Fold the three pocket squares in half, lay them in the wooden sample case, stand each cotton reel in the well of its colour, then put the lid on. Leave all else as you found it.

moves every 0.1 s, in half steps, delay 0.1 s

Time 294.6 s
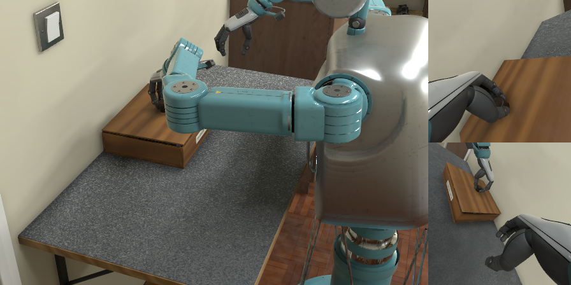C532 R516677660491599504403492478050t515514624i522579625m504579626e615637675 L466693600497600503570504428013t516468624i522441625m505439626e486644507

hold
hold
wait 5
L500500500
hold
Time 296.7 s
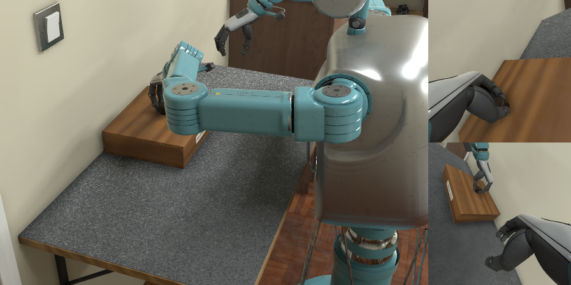C532 R516677660490599504403492478050t515514624i522579625m504579626e615637675 L466695600497600503570504428013t516468624i522441625m505439625e486645507

L500502500
hold
hold
L500504500
Lt504479493i498514495
L500506500
hold
L499508498
L499510498
hold
hold
L500498500500500500500
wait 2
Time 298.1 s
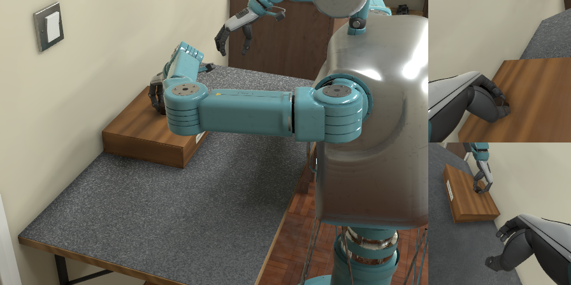C532 R516677660491599504403492478050t515514624i522579625m504579626e615637675 L466695600497600503569505428013t517469624i521441625m505440625e486646507

Lt502479492
L500498500
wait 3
L500500500t501485495i500509496m500506497
Lt500496499i500503499m500502499
Lt500501500i500499500m500499500
Lt500501500i499499500m500499500
Lt500501500i499498500m500498500
Lt500502500i500498500m500498500
Lt500506500i500492500m500493500
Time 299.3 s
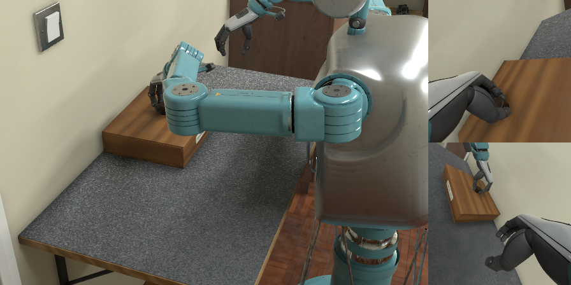C532 R516677660490599504403492478050t515514624i522579625m504579626e615637675 L466695600497600503569505428018t516471624i520439625m504437625e486646507

Lt499512500i500485500m500488500
Lt499516500i500483500m500485500
Li500486500m500487500
hold
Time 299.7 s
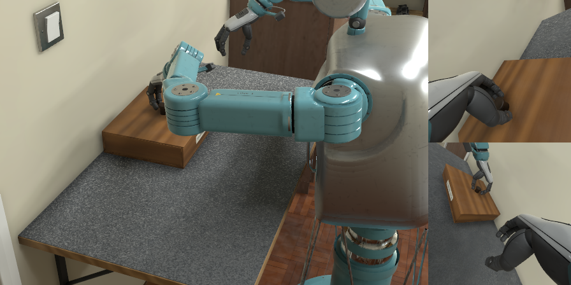C532 R516677660491599504403492478050t515514624i522579625m504579626e615637675 L466695600497600503569505428049t515486624i521421625m504422626e486646507

hold
hold
hold
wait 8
L500488500499500498500
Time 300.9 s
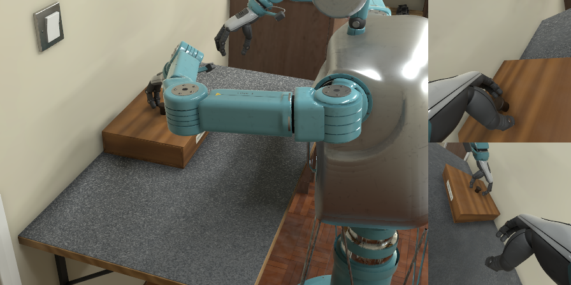C532 R516677660490599504403492478050t515514624i522579625m504579626e615637675 L466695600497600503569505428055t515489624i521418625m504418625e486646507

L502476499
L499462498
L500456496
L500446485
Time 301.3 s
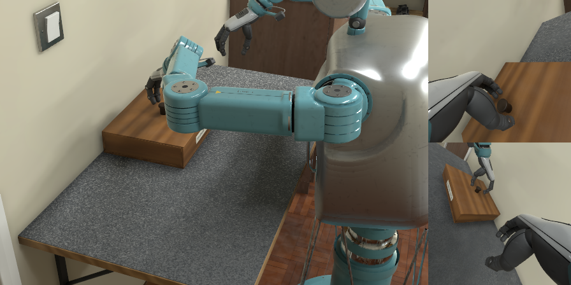C532 R516677660490599504403492478050t515514624i522579625m504579626e615637675 L466689600498600503569504428055t515489624i521418625m504418625e485642507

L499444470
L497454456
L501466448
L501478444498500501500e493482445
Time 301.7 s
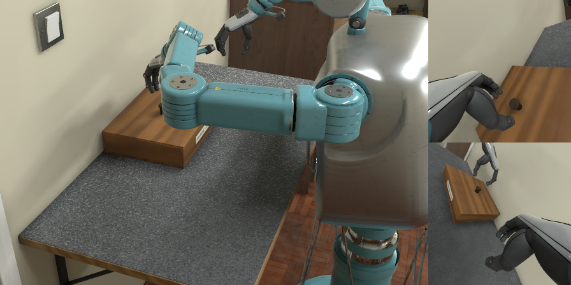C532 R516677660490599504403491478050t515514624i522579625m504579626e615637675 L466679593498600503569504428055t515489624i521418625m504418625e484638499

L500484442
L499490438
L497490434500502500500
L498492432500504500500
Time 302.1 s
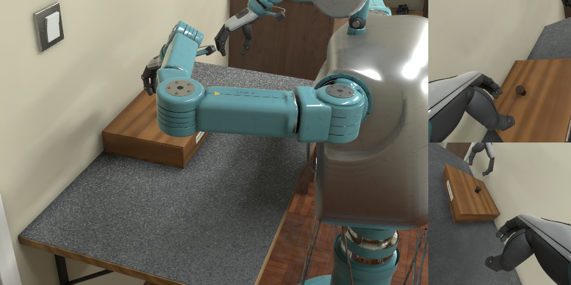C532 R516677660490599503403491478050t515514624i522579625m504579626e615637675 L466676580497600503569504428055t515489624i521418625m504418625e483636486

L499492429498504501500
L498492425498504501500
L497494424499504503500e515494420
L499496423499504503500
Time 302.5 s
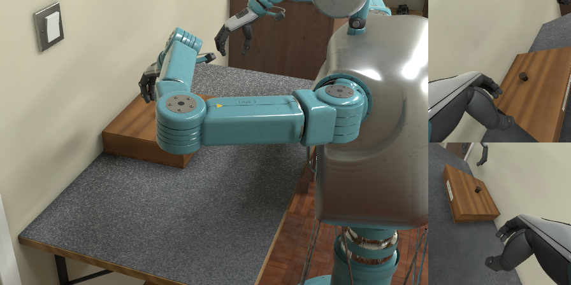C532 R516677660490599503403491478050t515514624i522579625m504579626e615637675 L465674564496600503567505426055t515489624i521418625m504418625e485636470

L499494423499504503500
L499494423500506500500
L499496423500506500500
L497498424499506503500
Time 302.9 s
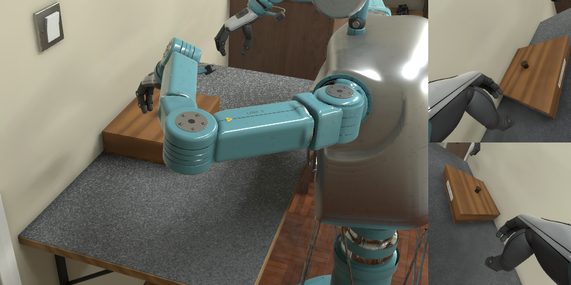C532 R516677660490599503403491478050t515514624i522579625m504579626e615637675 L465673548494600503564506423055t515489624i521418625m504418625e491637453

L498498425499504503500
L498498432499504503500
L498500436498504501500
L498500442500504500500
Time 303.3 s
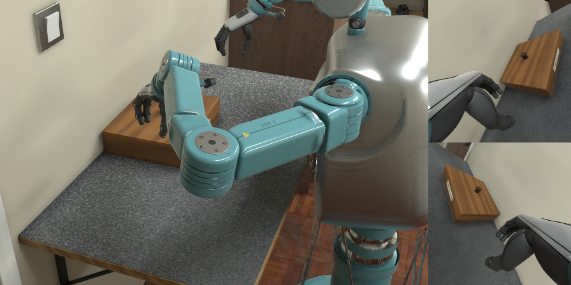C532 R516677660490599503403491478050t515514624i522579625m504579626e615637675 L465672531492600503561507421055t515489624i521418625m504418625e500637440

L499500451501504502500
L499500470
hold
hold
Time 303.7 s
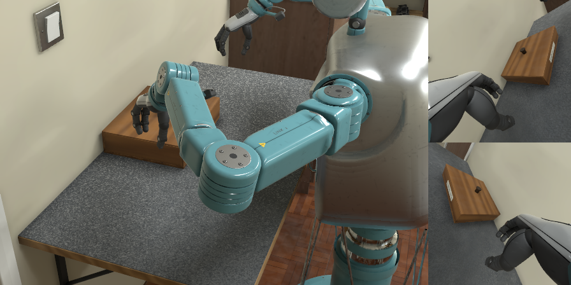C532 R516677659490599504403491478050t515514624i522579625m504579626e615637675 L465672524491600503559508420055t515489624i521418625m504418625e505638434

hold
hold
hold
L500500500
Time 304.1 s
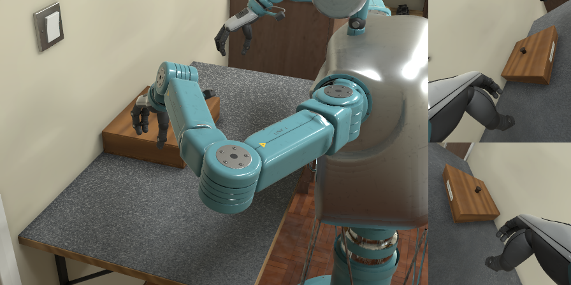C532 R516677660490599504403492478050t515514624i522579625m504579626e615637675 L464672524491600503559508420055t515489624i521418625m504418625e505638435

hold
hold
hold
hold
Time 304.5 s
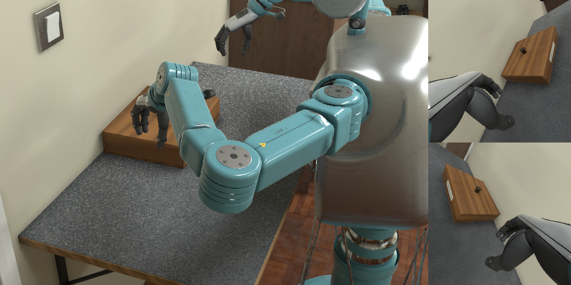C532 R516677660490599504403492478050t515514624i522579625m504579626e615637675 L464672524491600503559508420055t515489624i521418625m504418625e505638435

hold
hold
hold
hold
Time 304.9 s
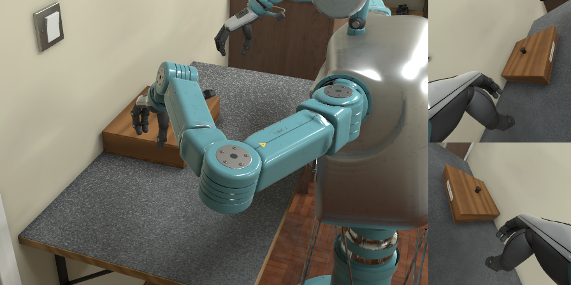C532 R516677660490599504403492478050t515514624i522579625m504579626e615637675 L464672524491600503559508420055t515489624i521418625m504418625e505638435

done
